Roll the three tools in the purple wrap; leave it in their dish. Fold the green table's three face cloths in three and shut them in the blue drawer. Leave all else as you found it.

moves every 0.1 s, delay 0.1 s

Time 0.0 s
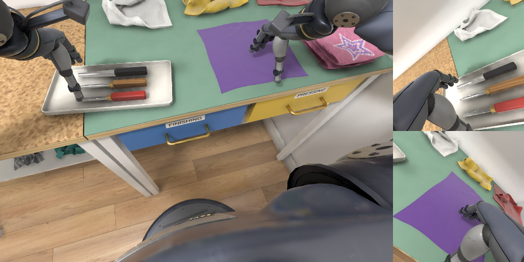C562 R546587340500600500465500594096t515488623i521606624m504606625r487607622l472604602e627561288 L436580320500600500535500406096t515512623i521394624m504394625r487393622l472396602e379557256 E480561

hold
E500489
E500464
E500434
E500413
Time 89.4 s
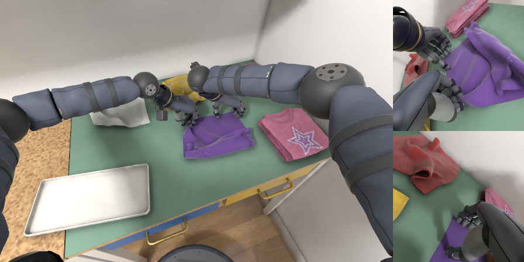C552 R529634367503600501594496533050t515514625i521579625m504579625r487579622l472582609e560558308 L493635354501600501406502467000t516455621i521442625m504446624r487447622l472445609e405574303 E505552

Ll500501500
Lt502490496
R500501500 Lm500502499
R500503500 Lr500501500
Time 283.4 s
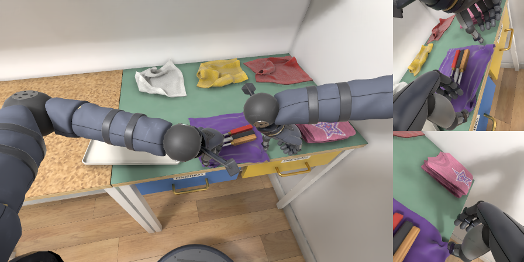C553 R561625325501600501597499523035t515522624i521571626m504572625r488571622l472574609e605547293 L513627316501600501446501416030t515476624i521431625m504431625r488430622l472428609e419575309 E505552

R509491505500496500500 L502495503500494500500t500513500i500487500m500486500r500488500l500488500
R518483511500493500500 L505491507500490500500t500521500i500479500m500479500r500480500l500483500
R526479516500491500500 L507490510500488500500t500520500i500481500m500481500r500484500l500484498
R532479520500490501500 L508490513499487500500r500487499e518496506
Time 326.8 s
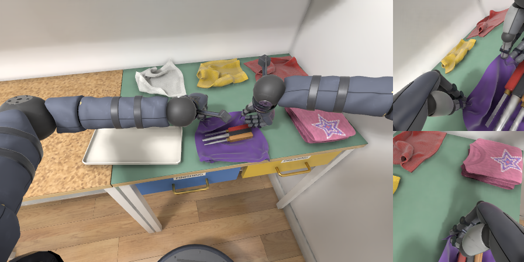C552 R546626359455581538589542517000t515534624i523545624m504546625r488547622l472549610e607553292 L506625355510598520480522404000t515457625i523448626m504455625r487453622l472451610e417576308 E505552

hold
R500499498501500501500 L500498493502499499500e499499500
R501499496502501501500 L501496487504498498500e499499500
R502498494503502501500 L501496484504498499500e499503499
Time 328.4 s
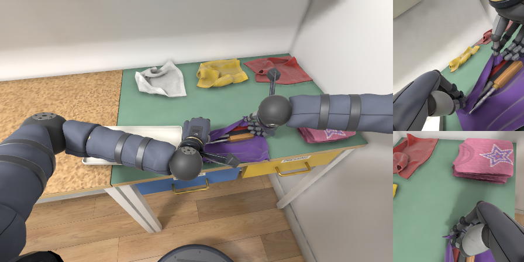C552 R549627352455573552589542517000t515534624i523545624m504546625r488547622l472549610e613556288 L509629335511590542489543410000t515457625i523448626m504454625r487453622l472451610e421587305 E505552

R501502498 L501508493
R501501498501500500500 L501505496501500500500
Rt503518494
hold
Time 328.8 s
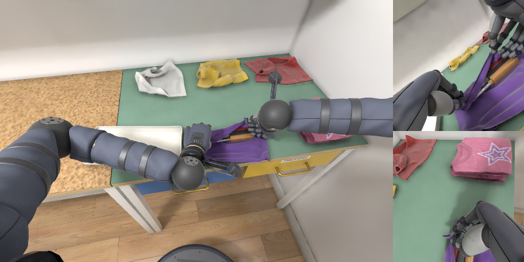C552 R549628351455572553589542517000t515534624i523544624m504546625r488547622l472549610e613557287 L509631333511589544490545411000t514455625i523447626m504456624r487453622l472451610e422590305 E505552

L499500500
hold
hold
hold
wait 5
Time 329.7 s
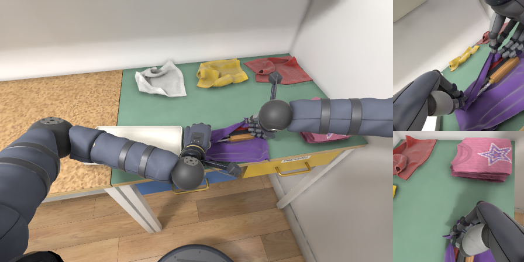C552 R549628351456572553589542517000t515534624i523544624m504546625r488547622l472549610e613557288 L509631333511589544490545411000t514454624i523447627m504456625r487453622l472451610e422589305 E505552

hold
hold
hold
hold
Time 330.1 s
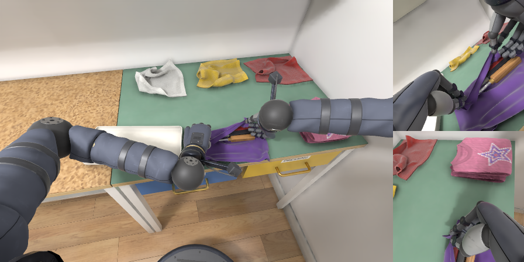C552 R549628351456572553589542517000t515534624i523544624m504546625r488547622l472549610e613557288 L509631333511589544490545411000t515453624i524446627m504456625r487453622l472451610e422589305 E505552

hold
hold
hold
hold
hold
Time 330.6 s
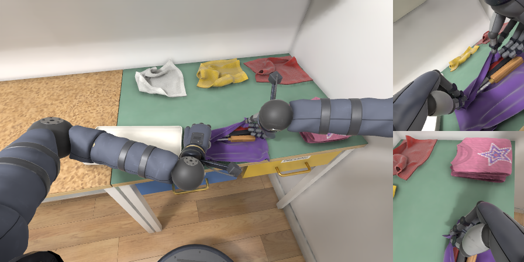C552 R549628351456572553589542517000t515534624i523544624m504546625r488547622l472549610e613557288 L509631333511589544490545411000t515452624i524446627m504456625r487453622l472451610e422589305 E505552

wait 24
Rt502516494i497494497m500497498r500502500l500502500
Rt501508498i498503501m500506500r499507500l499506500 L500501499
R501500500t501498500i499515502m500518502r500515500l498518501
R502500499t501494501i500519502m500514501r500516500l500517500 L501501499
Rt502492501i499518500m500512500r499513501l501511499 L501501499
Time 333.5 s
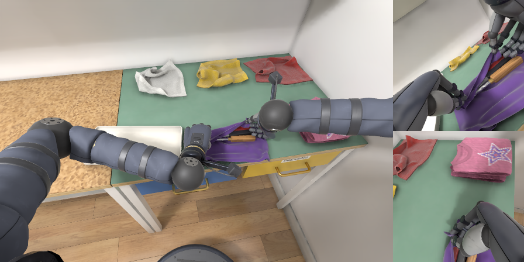C552 R549627351455572553589542517006t514534623i521553625m504558626r487557622l472559610e614556287 L509632333511589544490545411000t515451624i524445627m504456624r487453622l472451610e422590305 E505552

R503501499t500495501i499509500r500507500l500507499 L501501499
R505501499t500498500i500503500r500506500l499505500 L501501499
R506501498l499505500 L501500499
R507501499r501500500e505496496 L501500499
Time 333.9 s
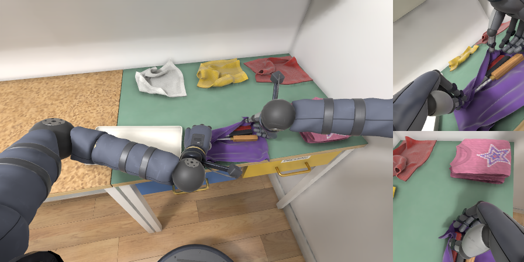C552 R551627351456572553589542517022t515528624i521566626m504565625r487567621l474567609e615556286 L510632333511589544490545411000t515451624i524445627m504457624r487453622l472451610e423590304 E505552

R508500499500500499500r500498500 L501500499m500502498
R509497501498500498500l500499500
R510494502497499497500l500498500 L500499499
R511492502497498496500l500498500
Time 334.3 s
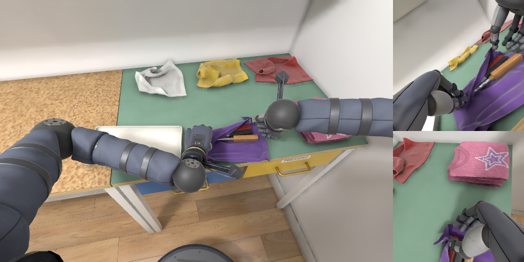C552 R554626351457574552590541517022t515528624i521566626m504565625r488566621l473570609e616554285 L510632332511589544490545411000t515451624i524446627m504457623r487453622l472451610e423590305 E505552

R512492502497498496500 L500500499
R507495502
hold
hold
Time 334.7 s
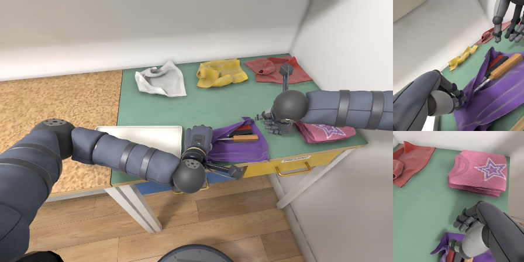C552 R558624352459577548591538517022t515528624i521566626m504565625r487566621l473569609e617552284 L510632332511589544490545411000t515451624i524446627m504457623r487453622l472451610e423590305 E505552

R497495503498495495500
R495490505495491491500
R494489506494490490500
R494491506494489490500
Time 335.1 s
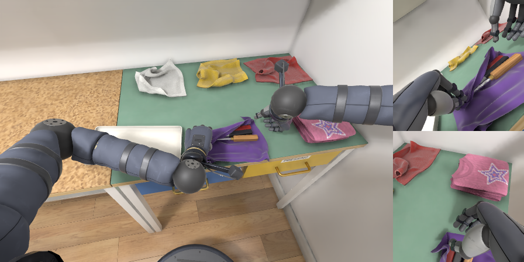C552 R557622353462583541592531524022t515528624i521566626m504565625r487566621l473569609e614548287 L510632332511589544490545411000t515451624i524446627m504457623r487453622l472451610e423590305 E505552

R494492506495489489500
R494493506495489489500
R493494506494490490500
R492496506494490490500
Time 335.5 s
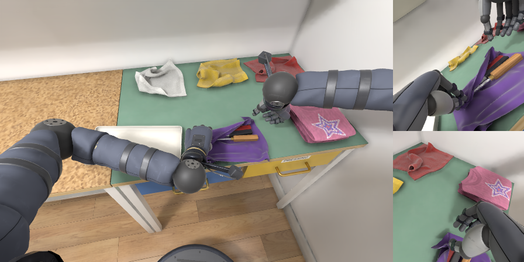C552 R555619355470591528591518537022t515528624i521566626m504565625r487566621l473569609e608544291 L510632332511589544490545411000t515451624i524446627m504457623r487453622l472451610e423590305 E505552

R491498506495489490500
R491499505496488491500
R491501505496487492500
R490502505496487492500
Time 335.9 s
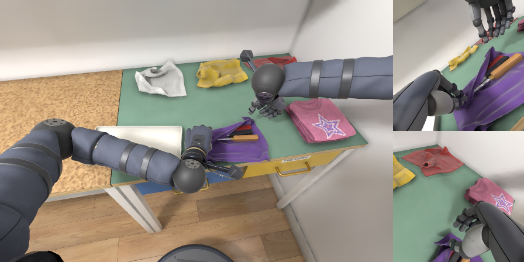C552 R552618357479596518587510549022t515528624i521566626m504565625r487566621l473569609e603542294 L510632332511589544490545411000t515451624i524446627m504457623r487453622l472451610e423590304 E505552

R488502505496487492500
R488502505496487492500
R489503504496487492500e485495507
R491504504496487492500
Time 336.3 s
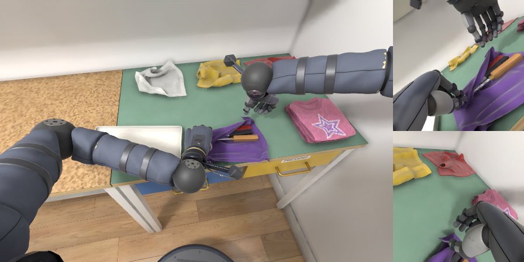C552 R547619358488599509576503565022t515528624i521566626m504565625r487566621l473569609e597541297 L510632332511589544490545411000t515451624i524446627m504457623r487453622l472451610e423590304 E505552

R493504503496487492500
R495505502497488493500
R497507501498493495500
R500509500
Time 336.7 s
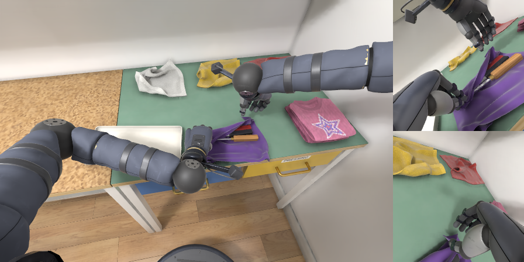C552 R544621360499600502562499578022t515528624i521566626m504565625r487566621l473569609e592540300 L510632332511589544490545411000t515451624i524446627m504457623r487453622l472451610e423590305 E505552

R500510499
R500512499
R500514500
R500515500
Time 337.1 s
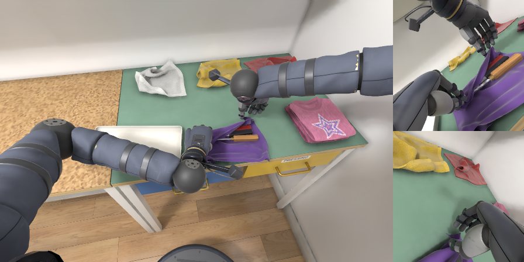C552 R544626359501600501561499580022t515528624i521566626m504565625r487566621l473569609e590544301 L510632332511589544490545411000t515451624i524446627m504457623r487453622l472451610e423590305 E505552

R500509500
hold
hold
hold
hold
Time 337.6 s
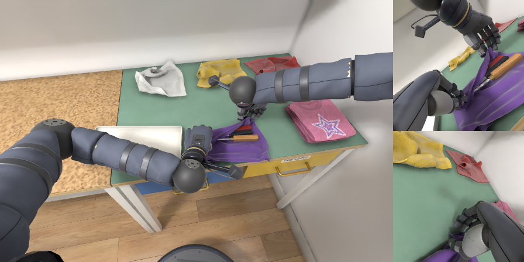C552 R544630360501600501561499580022t515528624i521566626m504565625r487566621l473569609e590545301 L510632332511589544490545411000t515451624i524446627m504457623r487453622l472451610e423590305 E505552

hold
R500500500500499500500
Ri500498500m500499500
R500500500500500500500t500504500i500494500m500495500r500495500l500495500
Rm500495500
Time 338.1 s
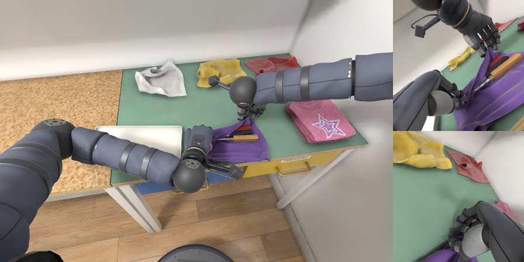C552 R544630360501600501560499580020t515529624i521564626m504564625r487565621l473567609e590545301 L510632332511589544490545411000t515451624i524446627m504457623r487453622l472451610e423590305 E505552

Rt500504500i500494500m500495500r500495500l500495500
Rt500504500i500494500m500495500r500495500l500496500
Rt500504500i500494500m500495500r500495500l500496500
Rt500504500i500493500m500494500r500495500l500496500
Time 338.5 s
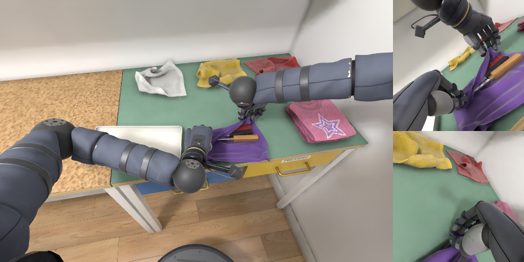C552 R544630360501600501560499580009t515534624i521557626m504558626r487559622l473562609e590545301 L510632332511589544490545411000t515451624i524446627m504457623r487453622l472451610e423590305 E505552

Rt500504500m500494500r500495500l500496500
Rt500504500i500495499m500494500r500495500l500496500
Rt500504500i500494498m500494500r500495500l500496500
Rt500505500m500495499r500495500l500496500
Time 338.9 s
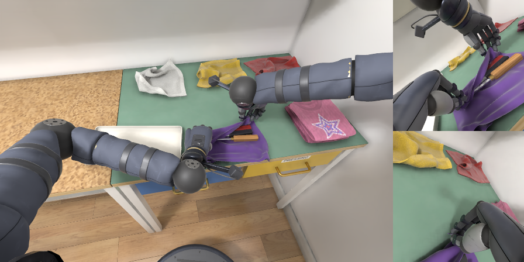C552 R544630360501600501560499580000t515538625i522550626m504549626r487551622l473556609e590545301 L510632332511589544490545411000t515451624i524446627m504457623r487453622l472451610e423590305 E505552

Rt500506500r500495500l500496500
Rt500507499r500497500l500495500
Rt501507498i499497499m500498499l500496500
Rt501515494i498492497m501495498l500497500
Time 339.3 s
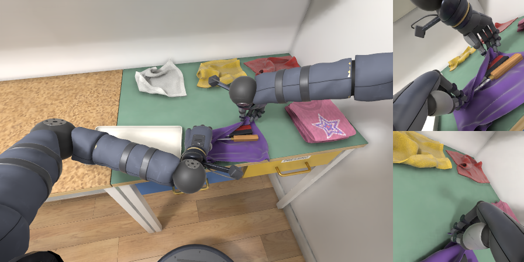C552 R544630360501600501560499580000t515539626i522550626m504548626r487547622l472550609e590545301 L510632332511589544490545411000t515451624i524446627m504457623r487453622l472451610e423590305 E505552

Rt502522491i498488495m501493497
Rt502523491i498488495
hold
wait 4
R503499501500506500500
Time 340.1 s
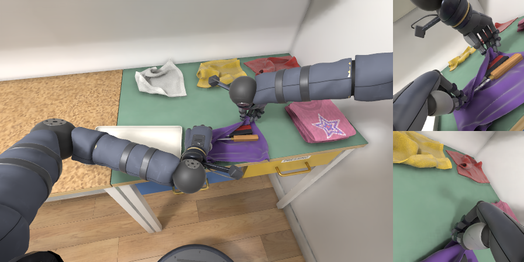C552 R544630360501600501560499580000t514542625i519551626m504547626r487547622l473549609e590545301 L510632332511589544490545411000t515451624i524446627m504457623r487453622l472451610e423590305 E505552

R505498502500513500500
R505498503500515500500
R505498503500515500500
R505497502500515500500
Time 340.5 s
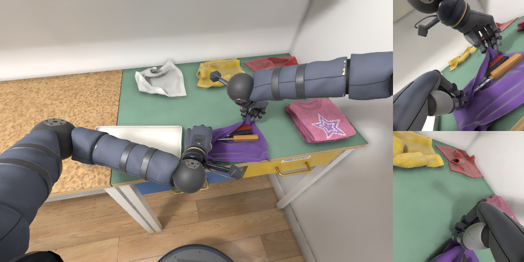C552 R546629360501600501572499570000t514542625i519551626m504547626r487547622l473549609e588546302 L510632332511589544490545411000t515451624i524446627m504457623r487453622l472451610e423590305 E505552

R505497502500515500500
R505498502500515500500
R506498501500515500500i500486494
R506498501500515499500
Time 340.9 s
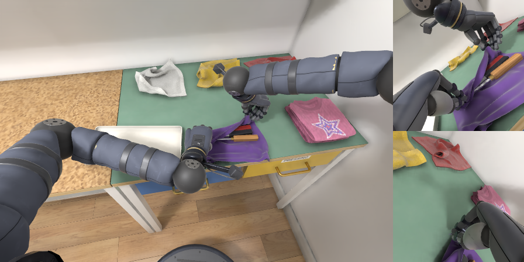C552 R549628361501600500587499549000t514542625i519551626m504547626r487547622l473549609e584547304 L510632332511589544490545411000t515451624i524446627m504457623r487453622l472451610e423590305 E505552

R506497500500515499500
R506497499500515500500
R507497498500515500500
R507498497500515500500
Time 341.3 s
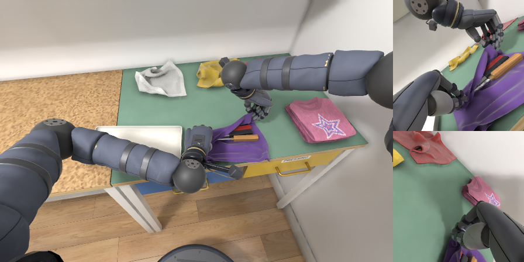C552 R551627361501600500596499528000t514542624i518552626m504547626r487547622l473549609e582549304 L510632332511589544490545411000t515451624i524446627m504457623r487453622l472451610e423590305 E505552

R506498496500515500500
R505498495500515500500
R504498494500515500500
R504498493500515500500
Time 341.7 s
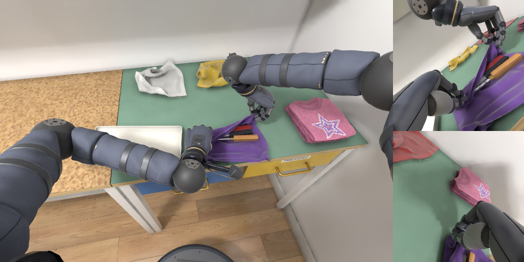C552 R554626360501600500600499508000t514542624i518552626m504547626r487547622l473549609e581550305 L510632332511589544490545411000t515451624i524446627m504457623r487453622l472451610e423590305 E505552

R504499493500515500500
R504499492500516500500m501494496
R503499492500514500500
R502500495500508500500
